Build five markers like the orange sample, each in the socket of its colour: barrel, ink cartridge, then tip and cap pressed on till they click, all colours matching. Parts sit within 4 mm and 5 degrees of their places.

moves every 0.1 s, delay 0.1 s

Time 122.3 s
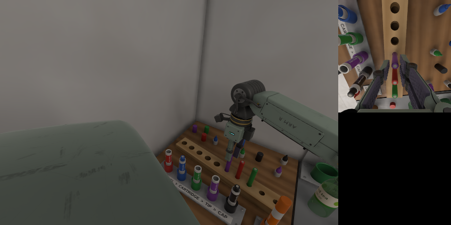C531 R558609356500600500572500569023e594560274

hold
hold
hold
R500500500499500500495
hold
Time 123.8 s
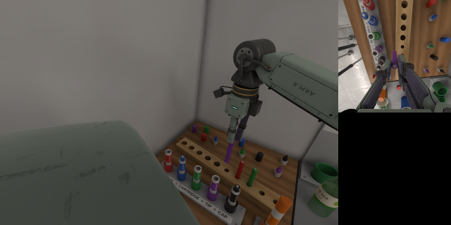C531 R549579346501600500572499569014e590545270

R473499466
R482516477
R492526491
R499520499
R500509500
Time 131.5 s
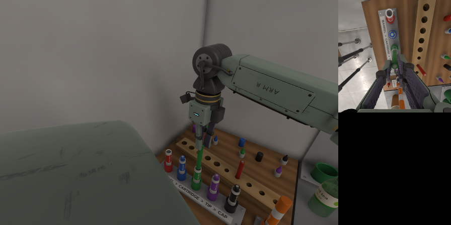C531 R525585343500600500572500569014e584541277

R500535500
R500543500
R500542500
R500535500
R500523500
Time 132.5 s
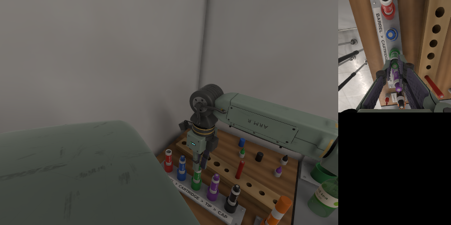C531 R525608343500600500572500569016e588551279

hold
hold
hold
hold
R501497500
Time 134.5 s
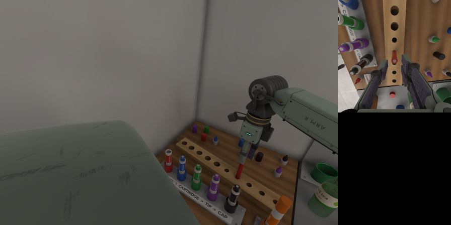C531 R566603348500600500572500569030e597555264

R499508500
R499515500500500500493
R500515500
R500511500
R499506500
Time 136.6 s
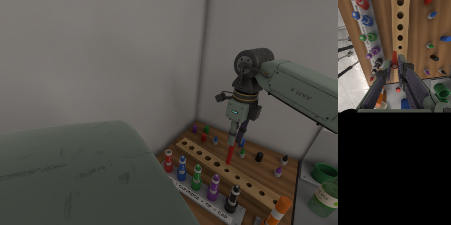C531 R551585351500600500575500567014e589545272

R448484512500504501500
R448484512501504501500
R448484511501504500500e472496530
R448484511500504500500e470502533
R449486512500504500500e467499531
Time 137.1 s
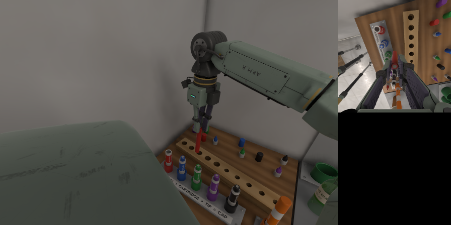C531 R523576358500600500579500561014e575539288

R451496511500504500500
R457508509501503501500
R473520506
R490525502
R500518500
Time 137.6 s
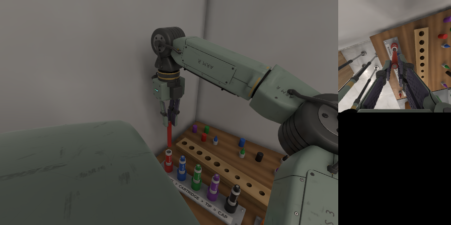C531 R500578363500600500583500556014e562540301

R501507500500500500500
hold
hold
R501502501
R501507501
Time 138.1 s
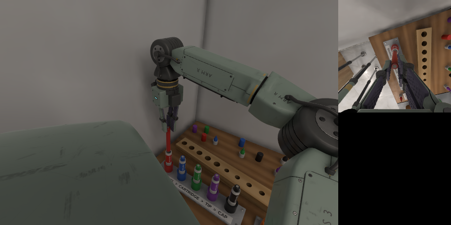C531 R500582363500600500583500556014e562541301

R500515501
R500524500
R500535500
R501543500
R501542500
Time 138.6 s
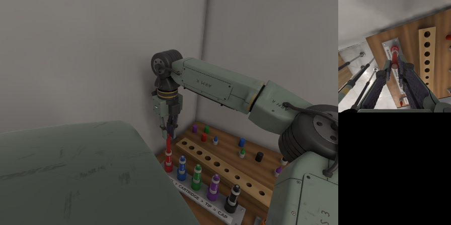C531 R500592363500600500583500556014e564545302

R500534500
R499521500
R500511500
R500504500
hold
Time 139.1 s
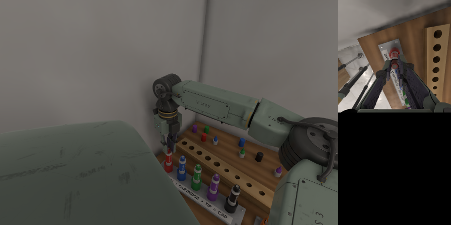C531 R500608363500600500583500556014e567552303

R500501500
hold
R500501500500500500523
hold
hold
hold
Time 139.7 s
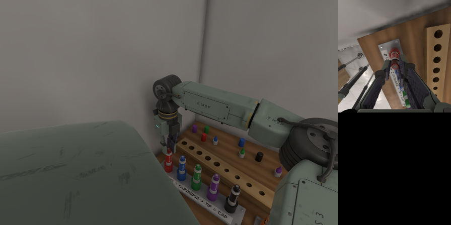C531 R500608363500600500583500556025e567552303

hold
hold
R500498500
R501487500
R505477501
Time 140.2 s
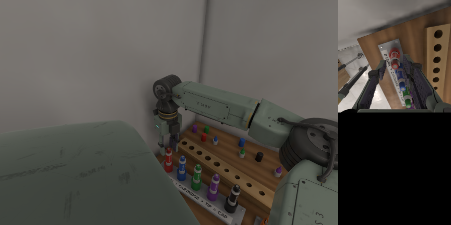C531 R500608363500600500583500556038e567552303

R521478505
R539486509
R550498512
R552509512
R553515512
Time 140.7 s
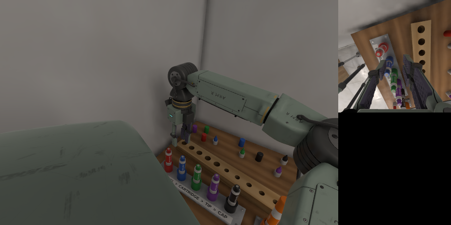C531 R517600367500600500583500556038e574551296

R552515512
R553515513
R552516512
R553516512
R553515512
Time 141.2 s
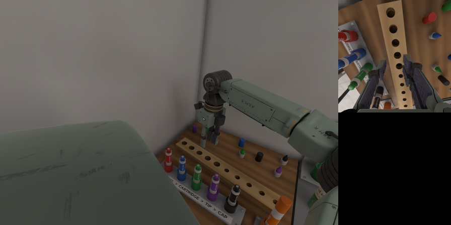C531 R545608373500600500583500556038e582557291

R551515513
R552515513
R552515512
R550514512
R543513510
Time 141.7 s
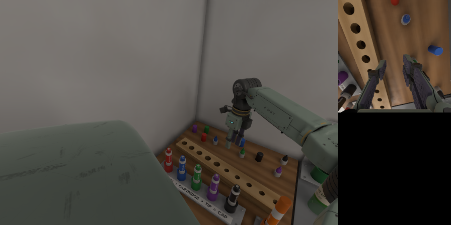C531 R573616380499600500583501556038e584564291

R530510507
R517505504
hold
hold
hold
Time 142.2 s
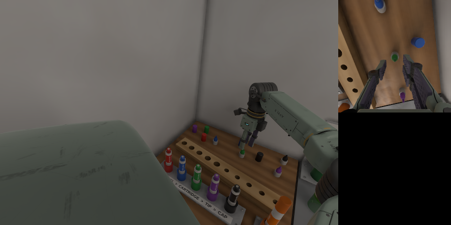C531 R584620382500600500583500556038e584566292

R500511501
R499522501
R499529500
R500528500500500500493
R500521500
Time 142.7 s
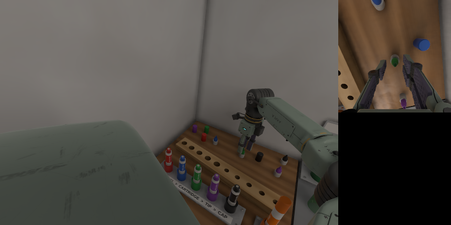C531 R584629382500600500583500556038e585571292

R500513500
R500506500
hold
hold
R500500500500500500482
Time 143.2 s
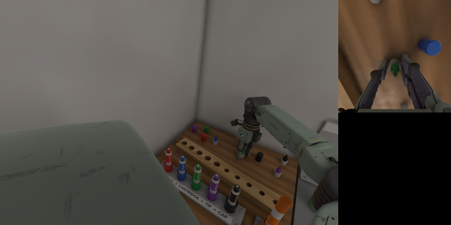C531 R584634382500600500583500556031e585573292

hold
hold
hold
hold
hold
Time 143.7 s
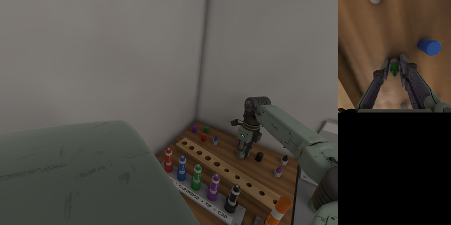C531 R584634382500600500583500556022e585573292

hold
hold
R500498500
R499488499
R496476497
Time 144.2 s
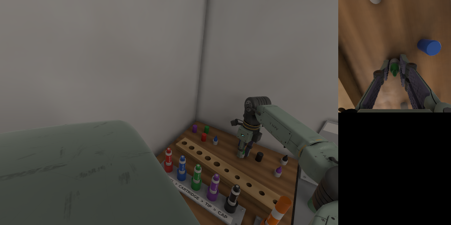C531 R584633382500600500583500556022e585572292

R484469489
R472468481
R464470476
R462473474
R460474473
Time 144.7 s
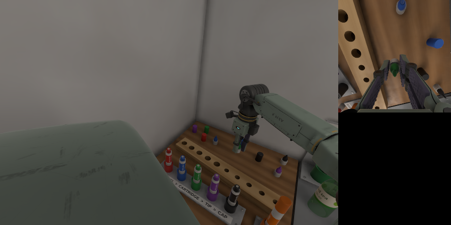C531 R569616373501600501583499556022e588561284

R460474473
R460473473
R460474473
R459474473
R459474473
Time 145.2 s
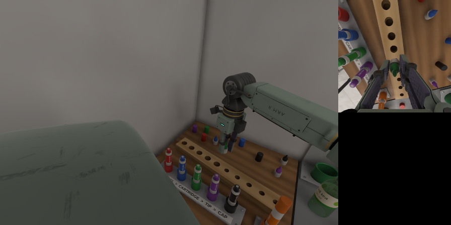C531 R551604360501600501583499556022e589554279

R459473472
R459476472e494485498
R461490474e496492500
R464505476e497497503
R478518485e500504503
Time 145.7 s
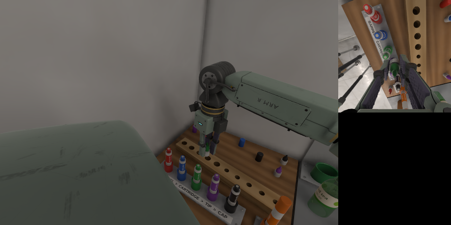C531 R527595345501600500583499556022e586545277

R492524495
R498518500
hold
hold
hold
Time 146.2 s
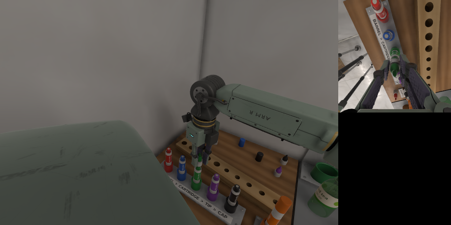C531 R525601343500600500583500556022e587548278

R501503500
R501507500
R501511500
R500514500
R500515500
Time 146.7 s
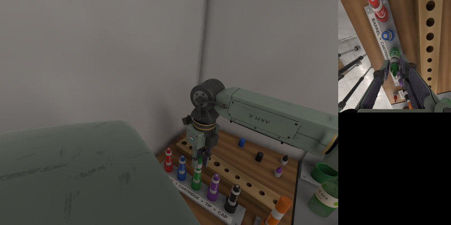C531 R525605343500600500583500556022e588549278

R500514500
R500512500
R501514500
R501515500
R501513500
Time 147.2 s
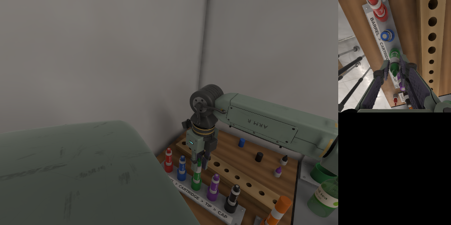C531 R525608344500600501583500556022e588550279

R501508500
R501502500
R501501500
hold
hold
R500501500500500499516
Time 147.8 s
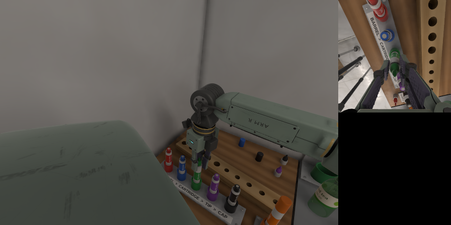C531 R525607343500600500583500556022e588550278

hold
hold
hold
R500500500
hold
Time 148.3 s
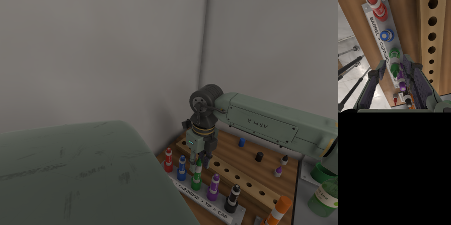C531 R525607343501600500583499556038e588550278

R500493500
R500481500
R502466501
R505455501
R517460503
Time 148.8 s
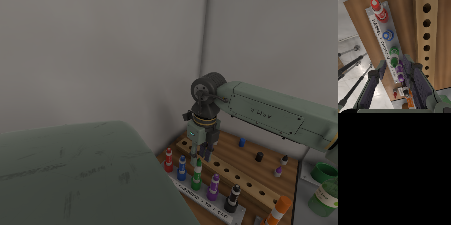C531 R526594344500600500583499556038e586544277

R536480505
R549501508
R553514509
R551520508
R552523508
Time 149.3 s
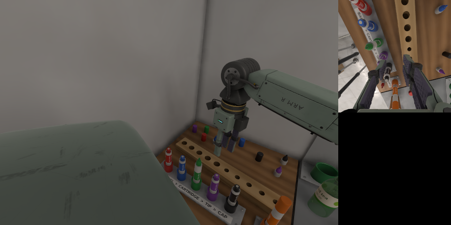C531 R547592347500600500583500556038e591547270

R551523509
R552522509
R552522508
R552522508
R552522509
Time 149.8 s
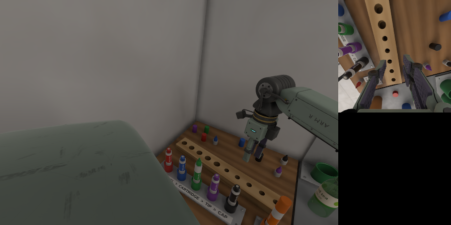C531 R575604351500600500583500556038e597556265

R550522509
R550522508
R551521508
R545519508
R536515507
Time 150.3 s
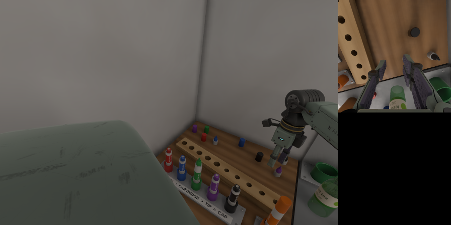C531 R602616355500600500583500556038e599564265

R524510505
R510504502
hold
hold
hold
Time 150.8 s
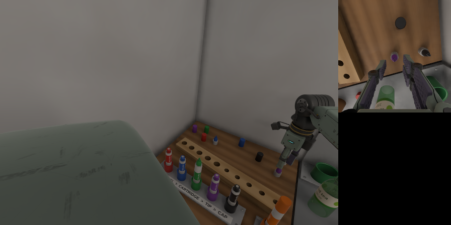C531 R611620356500600500583500556038e598567267

R499511500
R499522500
R500529500
R500528500500500500493
R499521500
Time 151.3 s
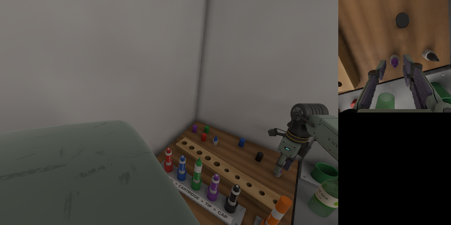C531 R610630356500600500583499556038e599571267

R500514500
R500506501
hold
hold
R500500500500500501482
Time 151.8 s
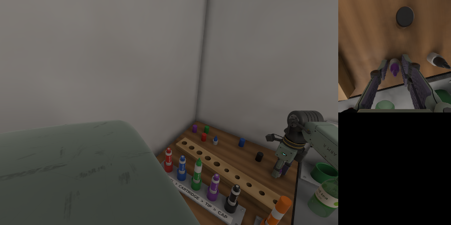C531 R610634357501600500583499556031e600573267

hold
hold
hold
hold
hold
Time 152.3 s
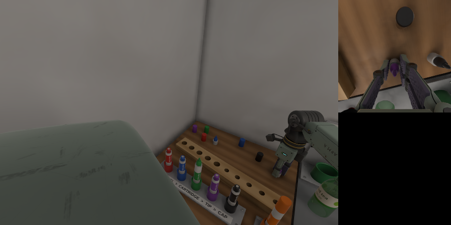C531 R610634357500600500583500556023e600574267

hold
hold
R499498499
R495489498
R488478496
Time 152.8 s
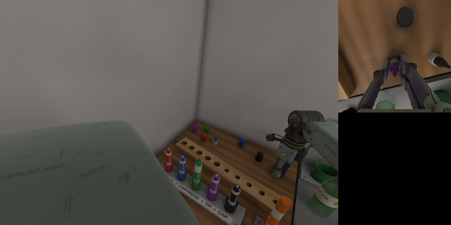C531 R609632356500600500583500556022e600573266

R474472492
R461472487e502486489
R455473484499500500500e502488488
R453473484
R453473484
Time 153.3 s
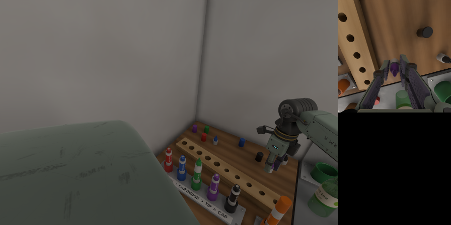C531 R592619351501600500583499556022e600567261

R454473485
R452472485
R453473485
R453473484
R453473484
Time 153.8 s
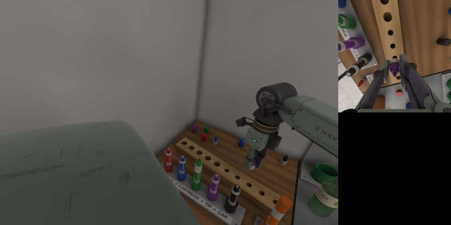C531 R565603342501600500583499556022e598555259

R453473485
R452475485
R453488485
R456501486
R473516492
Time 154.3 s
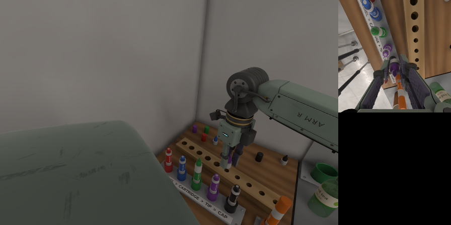C531 R540595334501600500583499556022e594547263

R491524497
R499518500
hold
hold
R500500500
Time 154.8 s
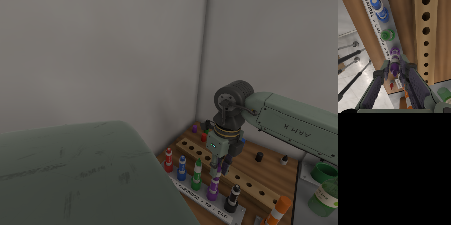C531 R538601333500600500583500556022e595549264

R500501500
R500503501
R500506501
R501511501501500500500
R501515500
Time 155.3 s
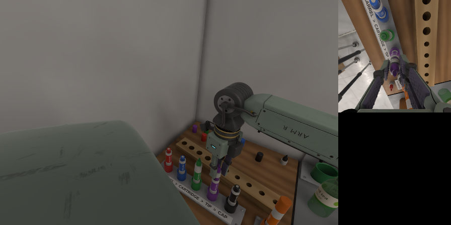C531 R538604334500600500583500556022e595551264

R500515499
R500513500
R500513500
R500515500
R501515500
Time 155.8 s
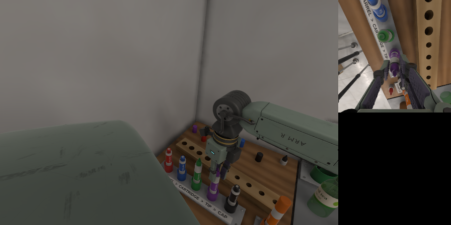C531 R538608334500600501583499556022e596552264

R501513500499500500500
R501506500
R501501500
R501500500
hold
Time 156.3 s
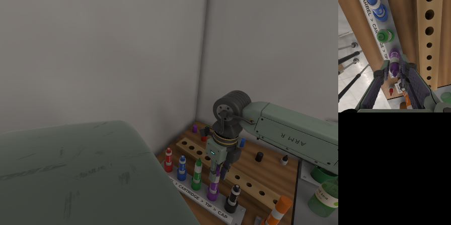C531 R538608334500600500583500556022e596552264

hold
hold
R500500499500500500516
hold
R500500500
hold
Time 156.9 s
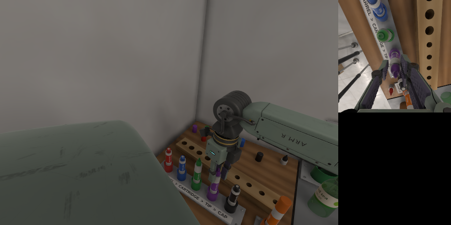C531 R538608333500600501583500556035e596552264

hold
hold
R500498499
R502490496
R506482490
R512479480
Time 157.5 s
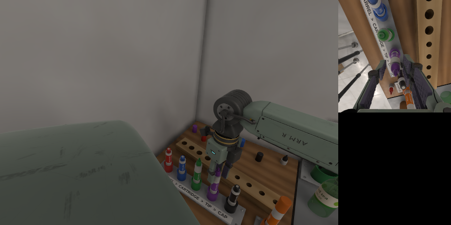C531 R538606333500600500583500556038e596551263

R517482470
R522492461
R524505458e512514453
R524518459499500500500e512521453
R522527462e509524455
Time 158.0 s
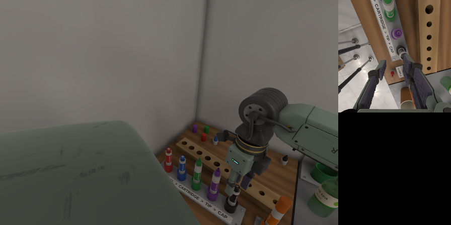C531 R548600316500600501583499556038e600552243

R520531465
R519532467
R515527474
R510520481
R505511490
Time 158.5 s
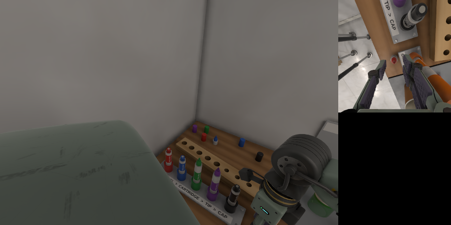C531 R558615298500600501583500556038e603565220

hold
hold
hold
R500511500
R499522500
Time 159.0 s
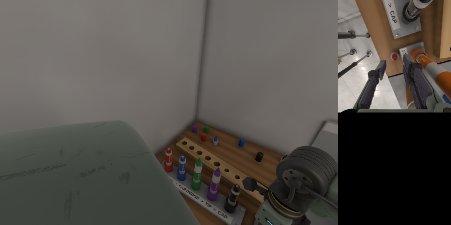C531 R559618296500600500583500556038e603567217

R499528500
R500527500500500500493
R500522500
R500514500
R500506500
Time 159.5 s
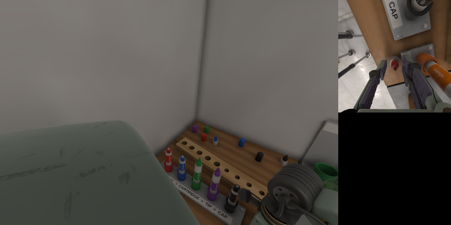C531 R559631296500600500583500556031e603573217

hold
hold
R500500500500500500482
hold
hold
hold
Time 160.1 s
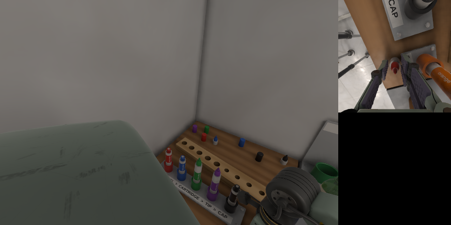C531 R559632296500600500583500556026e603573217

hold
hold
hold
hold
R500497500
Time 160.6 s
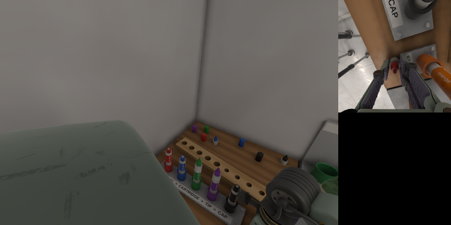C531 R559632296500600500583500556022e603573217

R499487501
R496475504
R489464513
R481459522
R476459527
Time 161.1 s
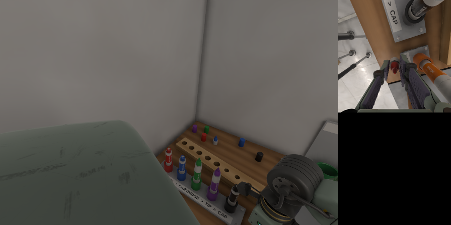C531 R557622298500600500583500556022e603567221

R474458528
R474458528e492474544
R475459528
R475459529
R474460530
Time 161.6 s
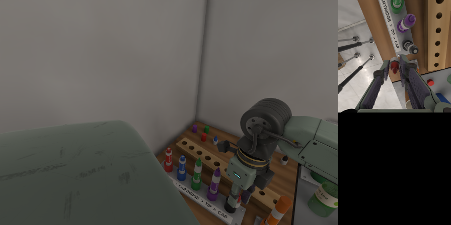C531 R544600313500600500583500556022e600552244

R470468533
R467480537e478483546
R465489541e479499555
R463495542e476504556
R463499542e472500550
